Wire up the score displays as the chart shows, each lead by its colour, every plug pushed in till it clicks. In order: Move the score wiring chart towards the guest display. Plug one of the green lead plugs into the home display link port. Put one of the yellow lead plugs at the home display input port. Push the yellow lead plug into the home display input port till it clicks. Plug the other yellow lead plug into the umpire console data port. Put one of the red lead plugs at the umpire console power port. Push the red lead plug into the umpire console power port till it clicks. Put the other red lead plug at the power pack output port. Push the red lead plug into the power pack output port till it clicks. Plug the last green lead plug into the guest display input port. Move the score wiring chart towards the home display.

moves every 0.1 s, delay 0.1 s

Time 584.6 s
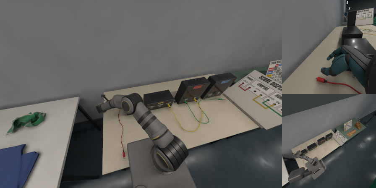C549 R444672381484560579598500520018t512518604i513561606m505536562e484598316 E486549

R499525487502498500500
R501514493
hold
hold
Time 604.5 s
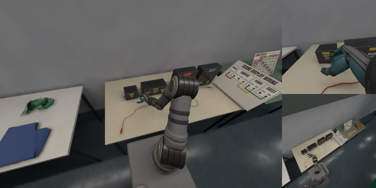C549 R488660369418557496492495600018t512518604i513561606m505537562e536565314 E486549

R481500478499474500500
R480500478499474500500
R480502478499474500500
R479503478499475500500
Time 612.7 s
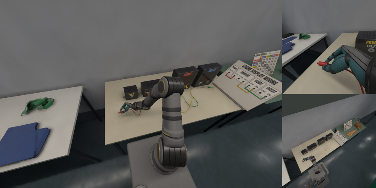C549 R458666350426554461458508590004t513526604i513548606m506538553e527571320 E486549

R508498518499526498500
R508498518499526498500
R508499517500526498500
R508499517500526498500t502510497i502490496
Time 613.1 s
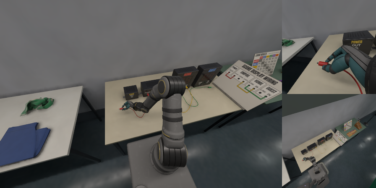C549 R460666357419555483486510598004t513526604i513548606m506538553e526568318 E486549

R508500518500526498500t502512496i502488495
R509500517500526498500t502514496i502487495
R509500517500525498500t502516495i503485495
R509500516500525498500t502517494i503484493
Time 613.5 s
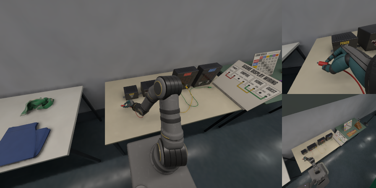C549 R463666363418557506515510598003t513527604i514548606m506538553e521566315 E486549

R509501516500526498500t502518494i503482493
R509502516501526498500i501482492
R510503516501526498500
R510504516501526498500
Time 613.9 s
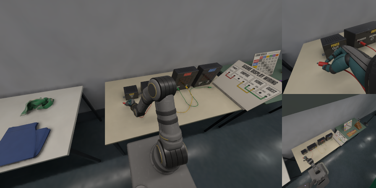C549 R466666369424559529542509590003t512527604i516547606m506538553e514566314 E486549

R510505515501526498500
R510505515501526498500
R510507515501526498500t505517494
R510508515501526498500
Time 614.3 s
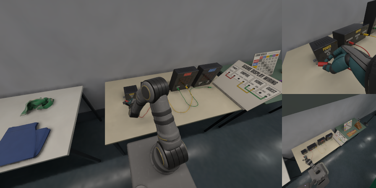C549 R469668375437560550566507575002t512528604i517547606m506538553e508569314 E486549

R511510514501526497500
R511512513501526497500
R511514513501526497500
R510516512502525497500
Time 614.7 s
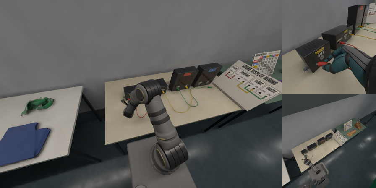C549 R473672380456560566585504553002t512527604i517547606m506538553e502575317 E486549

R510516512502523497500t506515495i500485493
R509515510501520498500t505509497i498490496
R508512507501516498500t504508498i497492497
R505509504500512499500
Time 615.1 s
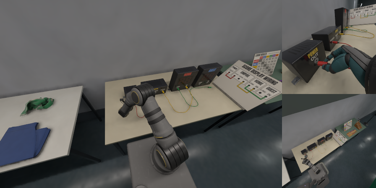C549 R477677384475560576595501531004t515526605i514548606m506538553e498583320 E486549

R503505502i500492497
Rt500508497
hold
hold
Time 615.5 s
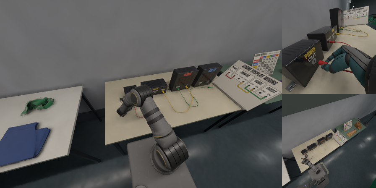C549 R477678384480561577597500525004t516527604i513548606m506538553e497585321 E486549

hold
Rt498508498
R501500503500498500500
R501500506499495500500
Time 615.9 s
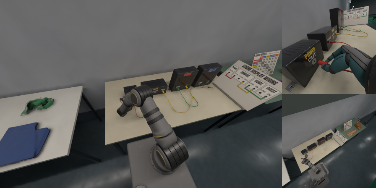C549 R477678384479560577597500526004t515526604i513548606m506538553e497585321 E486549

R501501509499494500500
R501500510499495500500
R500500509
R499500507
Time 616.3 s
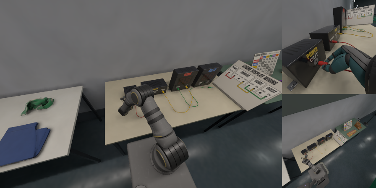C549 R477679387475561575595500531004t514526604i513548606m506538553e498585321 E486549

R499500506500499500500
hold
R500499504
Rt500510497i502489496
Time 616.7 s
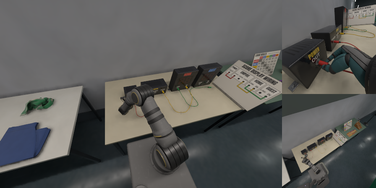C549 R477679388475561575595500532004t514526604i513548606m506538553e498585322 E486549

Rt500512497i502488496
Rt500513496i502486495
Rt501515495i503484494
Rt501516494i503482492
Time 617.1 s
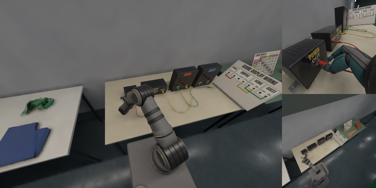C549 R477679389475561575595500532003t513527604i513548606m506538553e498585322 E486549

Rt501517494
R499500503t501516494i501481491
R497500503i498482492
R497500504t504517494
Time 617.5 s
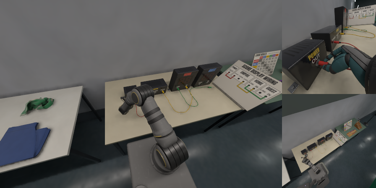C549 R477678389475561575595500532002t511527604i516546605m506538553e498585322 E486549

R497500504i501484493
R498500505
R498500506
R497500507
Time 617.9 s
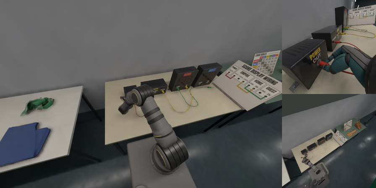C549 R477679390475561575595500532003t512527604i514546605m506538553e498586322 E486549

R497500507
R497500507
R497500507
R498500506
